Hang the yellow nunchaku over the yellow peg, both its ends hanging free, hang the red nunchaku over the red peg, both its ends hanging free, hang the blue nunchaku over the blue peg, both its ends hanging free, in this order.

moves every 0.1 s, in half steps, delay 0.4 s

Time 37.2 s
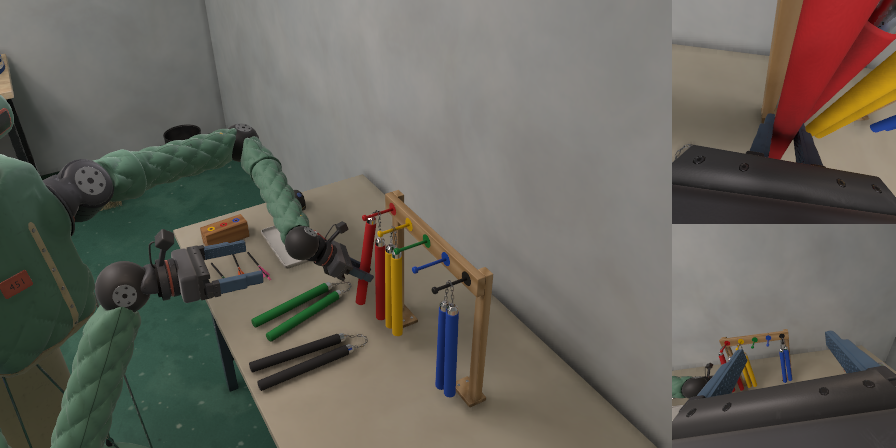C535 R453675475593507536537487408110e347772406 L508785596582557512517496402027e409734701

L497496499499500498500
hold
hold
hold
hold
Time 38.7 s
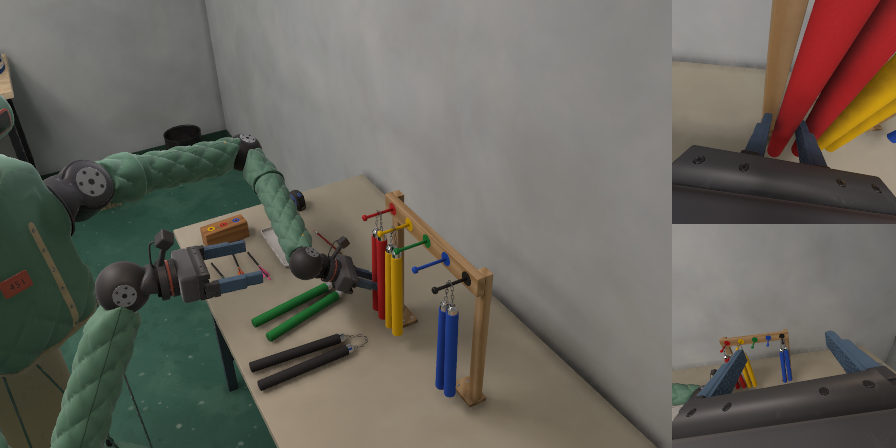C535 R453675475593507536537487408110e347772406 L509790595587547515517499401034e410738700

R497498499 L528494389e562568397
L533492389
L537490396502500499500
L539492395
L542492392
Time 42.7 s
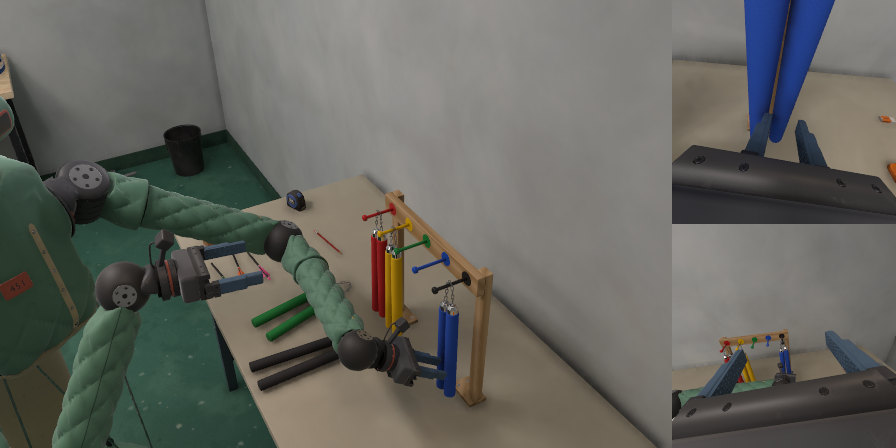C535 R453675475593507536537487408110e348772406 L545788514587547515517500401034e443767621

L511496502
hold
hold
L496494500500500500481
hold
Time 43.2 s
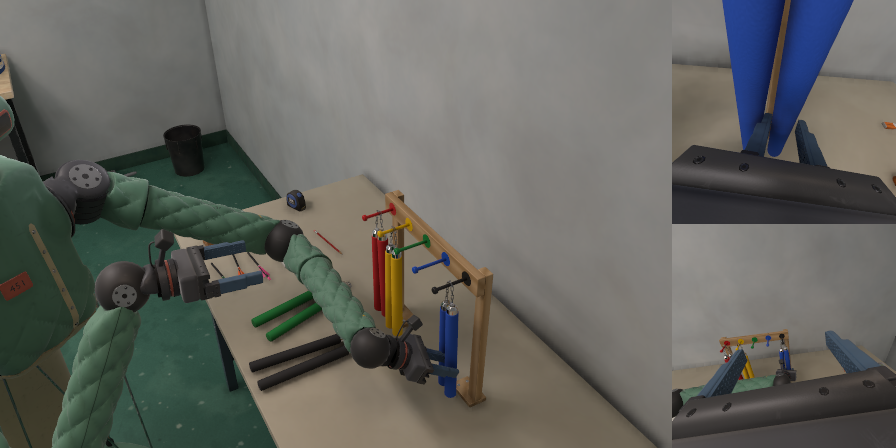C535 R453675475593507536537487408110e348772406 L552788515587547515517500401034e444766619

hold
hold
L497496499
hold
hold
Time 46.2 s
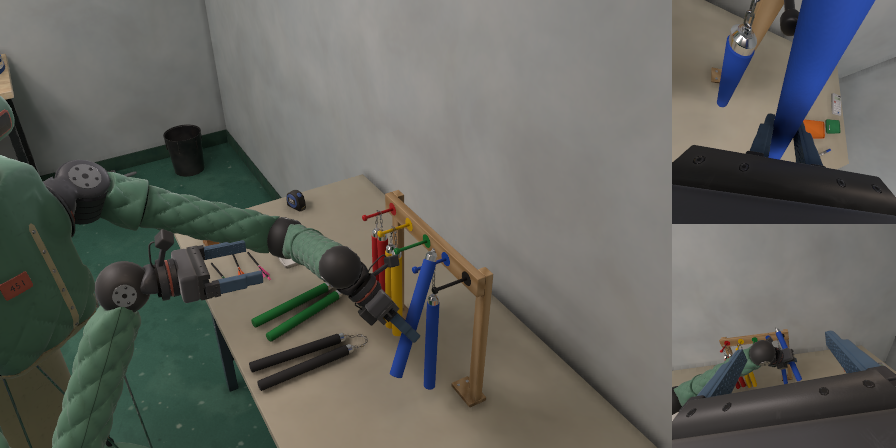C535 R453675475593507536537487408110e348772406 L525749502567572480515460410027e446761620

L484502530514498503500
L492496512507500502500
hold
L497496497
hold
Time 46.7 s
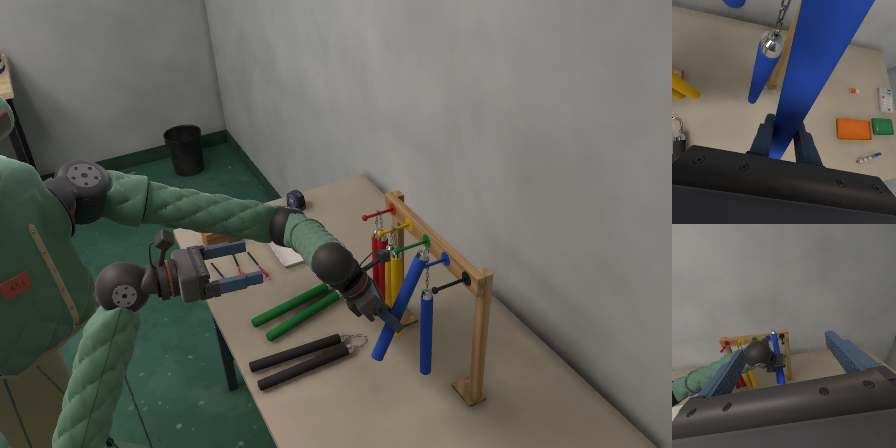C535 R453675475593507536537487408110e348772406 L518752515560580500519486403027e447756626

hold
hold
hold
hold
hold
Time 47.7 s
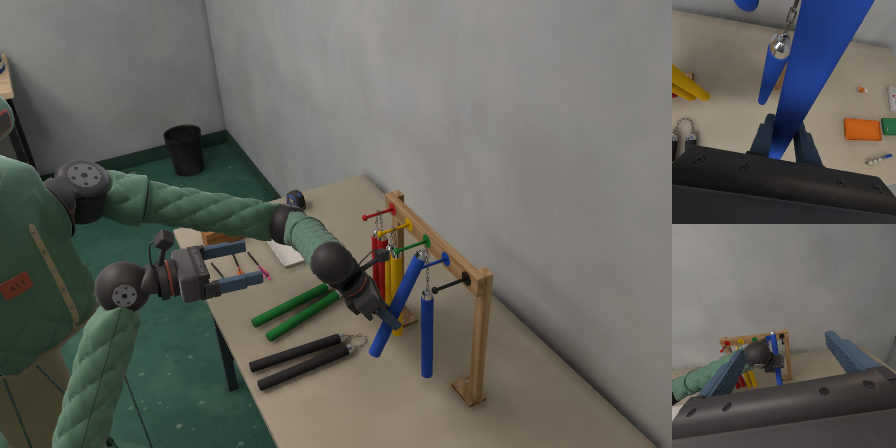C535 R453675475593507536537487408110e348772406 L518752516560580502519488403027e447756625

hold
hold
hold
hold
hold
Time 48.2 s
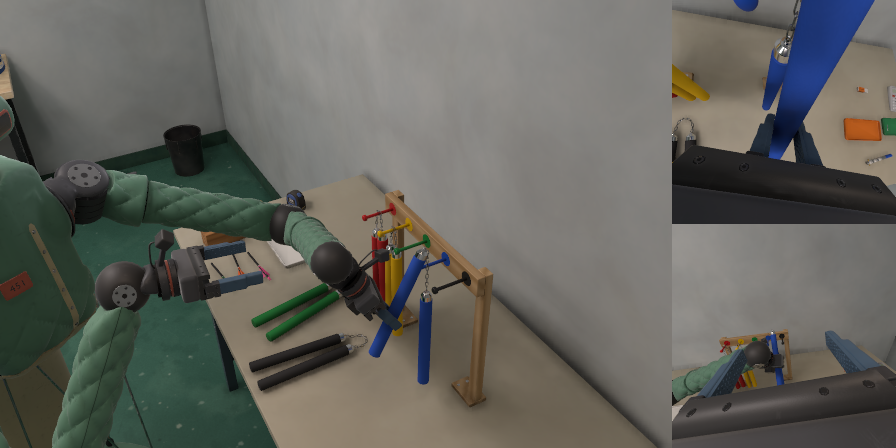C535 R453675475593507536537487408110e348772406 L518752516560580502519488403027e447756625

hold
hold
hold
hold
hold
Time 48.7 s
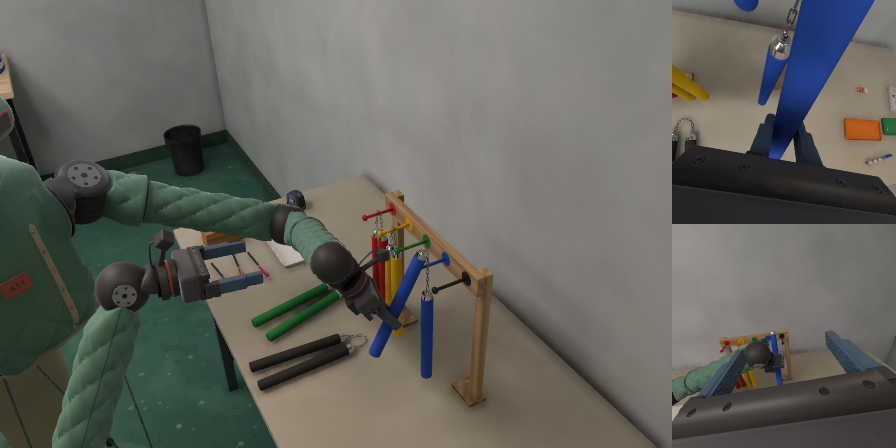C535 R453675475593507536537487408110e348772406 L518752516560580502519488403027e447756625

hold
hold
hold
L487492518508500503500
L479488536514498510500
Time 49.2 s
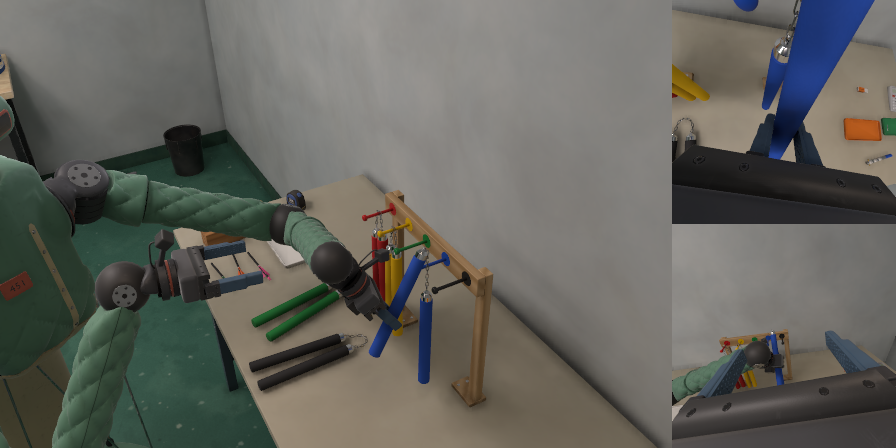C535 R453675475593507536537487408110e348772406 L518752516560580502519488403027e447756625

L472484551523498515500
L470482556529498519500e513458506
L473478559533498520500e518432514
L477478558532498518500e523400526
L483480556527498515500e518398532
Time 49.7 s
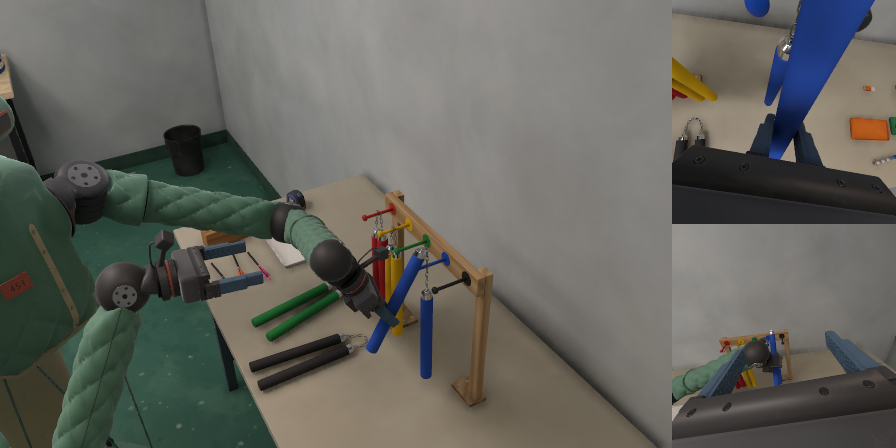C535 R453675475593507536537487408110e348772406 L516752520556582507520495402027e448754628

L489486551519498510500e510414532
L497500542505500502500e499446537
L505516535493502492500e490468547
L513534523483502483500e482500549
L519548512476504477500e479522546
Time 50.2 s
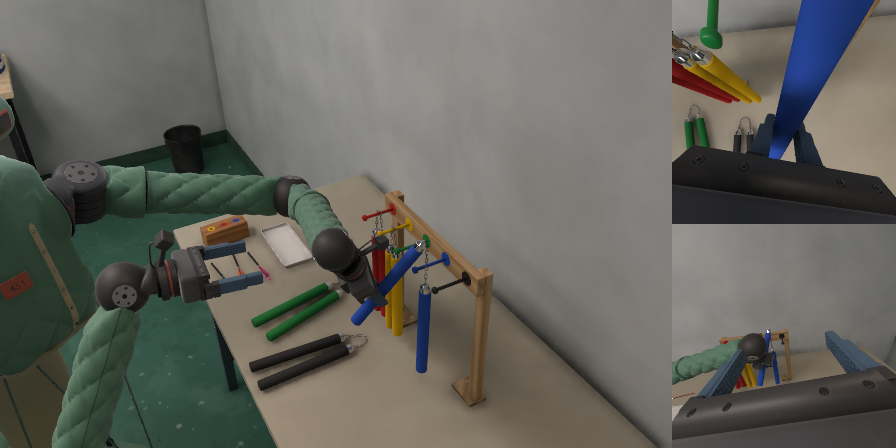C535 R453675475593507536537487408110e348772406 L511748535543585530520523405027e451732637

L526562501476504475500
L535570497476504471500e475558531
L542574493479504467500e479562517
L548576492485504465500
L554576495495502464500
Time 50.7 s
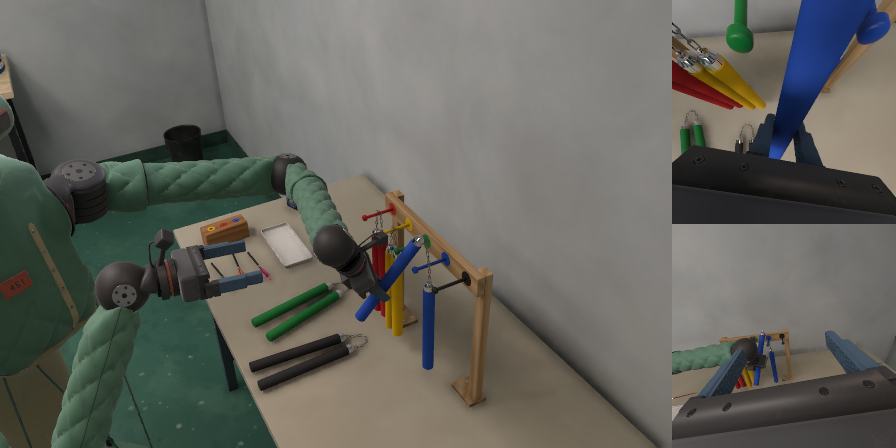C535 R453675475593507536537487408110e348772406 L515758542555582518520508402027e446731651

L557574498504502464500
L556566502509502467500
L554556507513500467500
L545542511513500473500
L533532509512500481510
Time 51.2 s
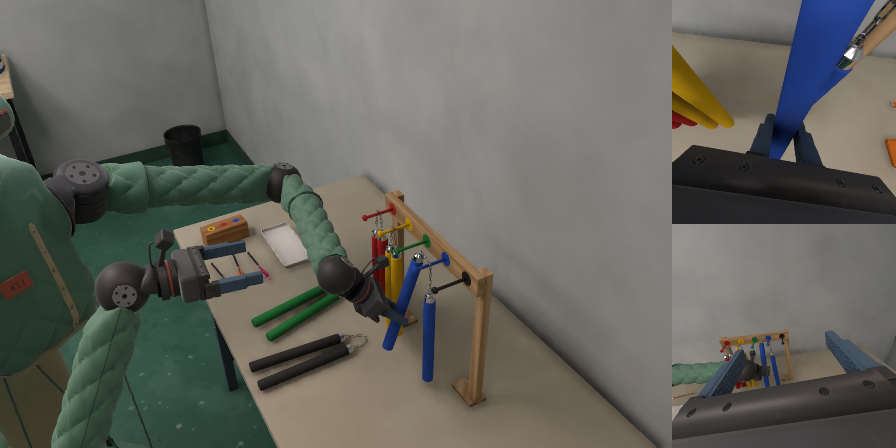C535 R453675475593507536537487408110e347772406 L527777541574567509518494402027e442743654

L519514506506500487507
hold
hold
hold
hold
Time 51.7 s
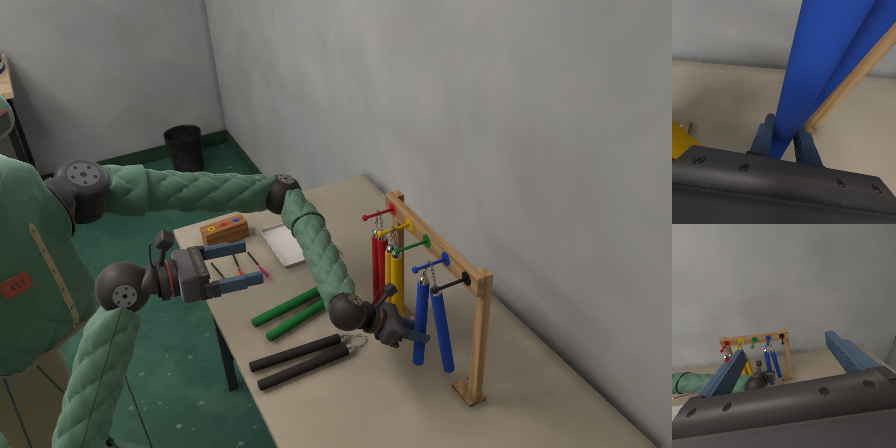C535 R453675475593507536537487408110e348772406 L539789543587548515517500401027e442748651

hold
hold
hold
L497496499
hold
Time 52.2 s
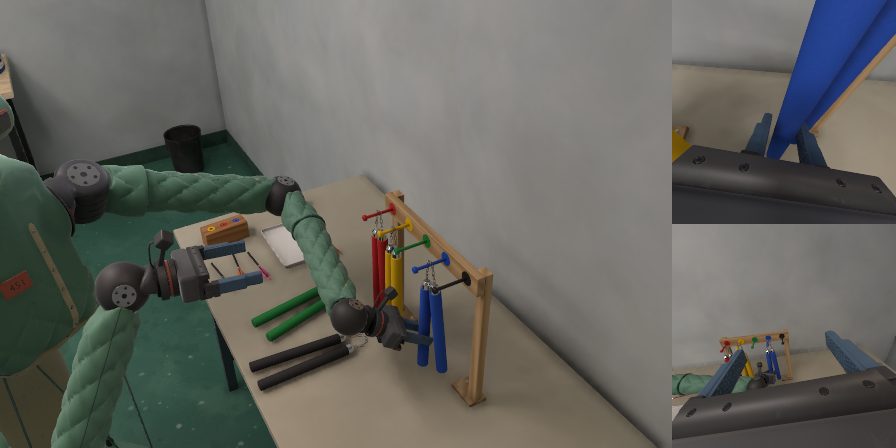C535 R453675475593507536537487408110e347772406 L539789543587546515517500401034e442748651

L496496500
L491496499
L481496496
L467494493
L456494491
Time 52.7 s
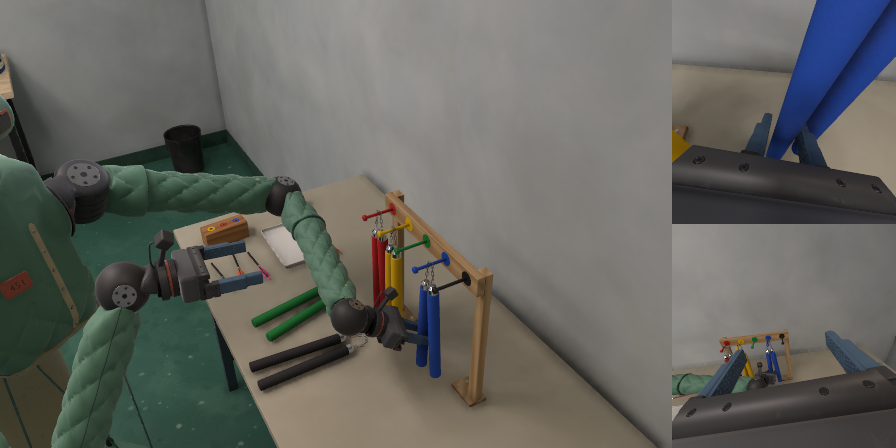C535 R453675475593507536537487408110e347772406 L540790543587546515517500401034e442748651

L443492490
L430490486500500500528
L419486484
L417484484500500500540
L420482486500498500540
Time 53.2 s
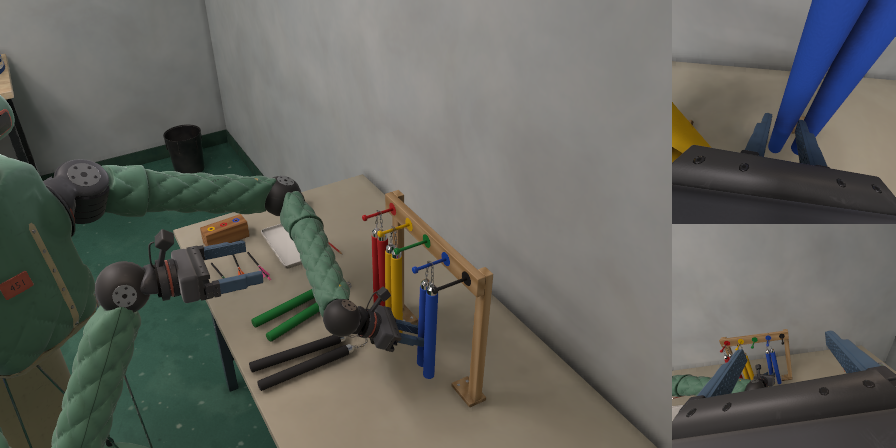C535 R453675475593507536537487408110e347772406 L533789542587546515517500401034e441749652

L431484488500498500524
L443486490
L456488491e505500490
L472488494
L483490496
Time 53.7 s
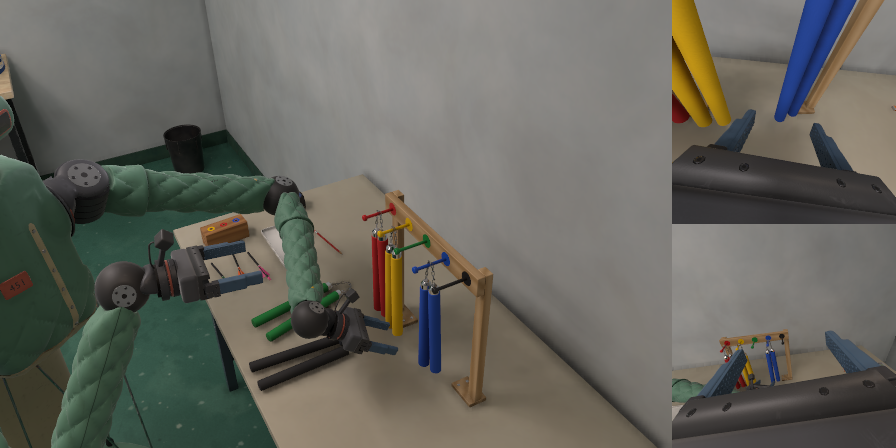C535 R453675475593507536537487408110e347772406 L512786538587546515517499401090e440751654

hold
hold
hold
hold
hold
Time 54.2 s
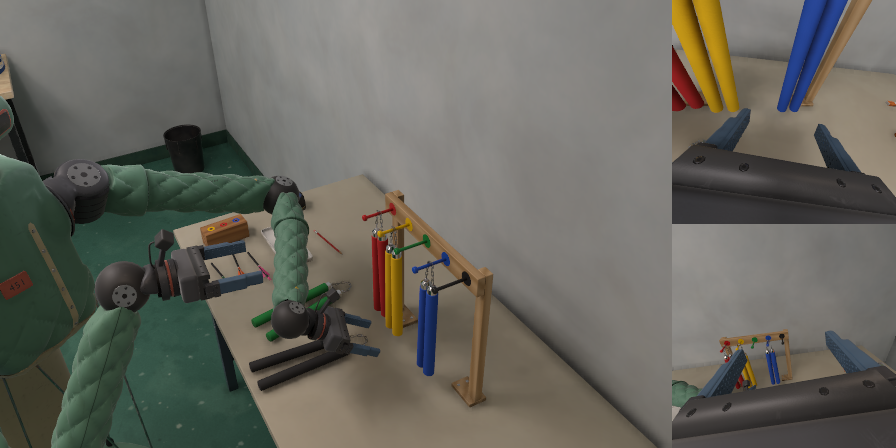C535 R453675475593507536537487408110e348772406 L505784537587547515517500401090e440750653

hold
hold
hold
hold
hold
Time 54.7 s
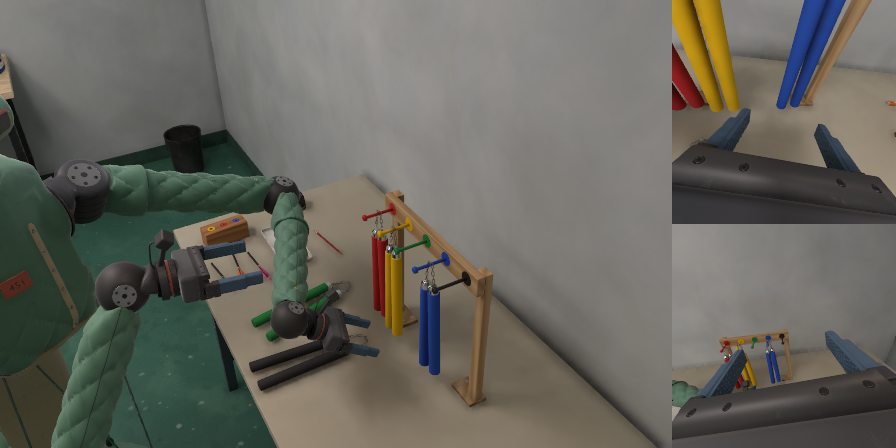C535 R453675475593507536537487408110e347772406 L505784537587547515517500401090e440750653

hold
hold
hold
hold
hold
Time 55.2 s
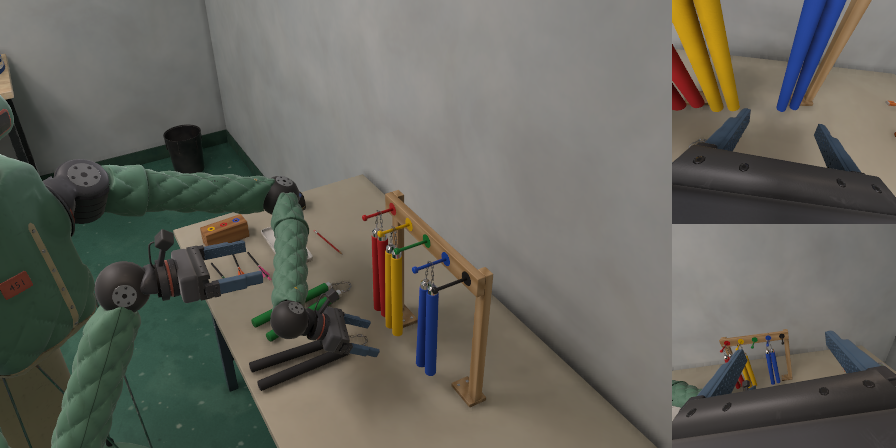C535 R453675475593507536537487408110e347772406 L505784537587547515517500401090e440750653

hold
hold
hold
hold
hold
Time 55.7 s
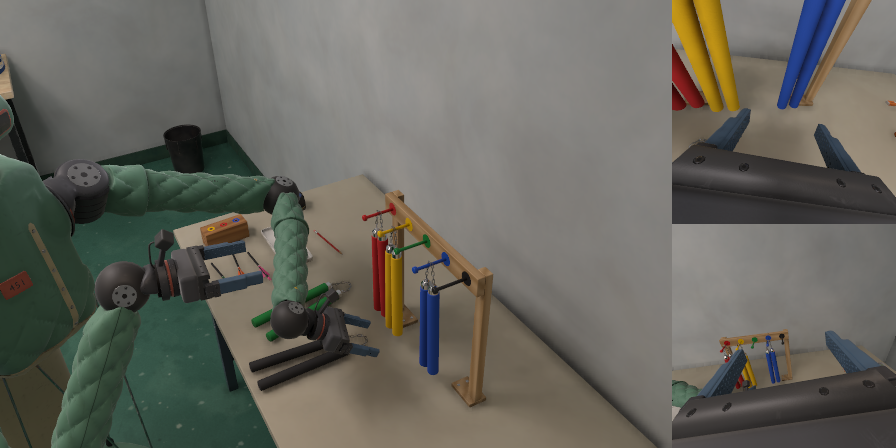C535 R453675475593507536537487408110e347772406 L505784537587547515517500401090e440750653

hold
hold
hold
hold
hold
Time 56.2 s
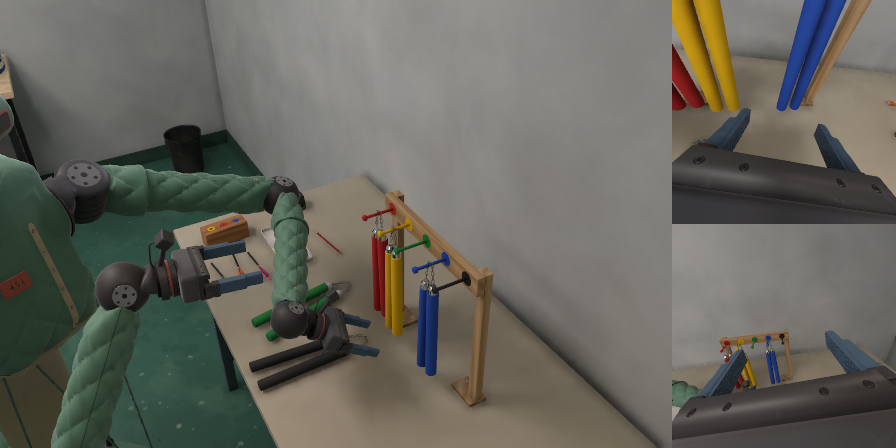C535 R453675475593507536537487408110e347772406 L505784537587547515517500401090e440750653

hold
hold
hold
hold
hold
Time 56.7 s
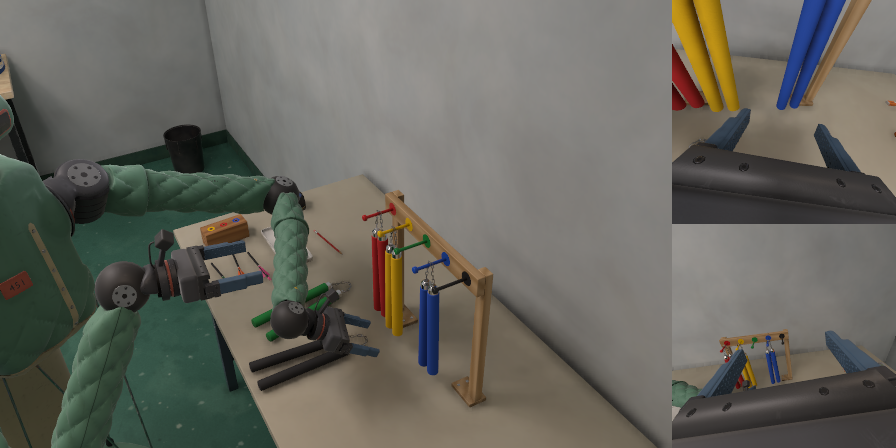C535 R453675475593507536537487408110e347772406 L505784537587547515517500401090e440750653

done
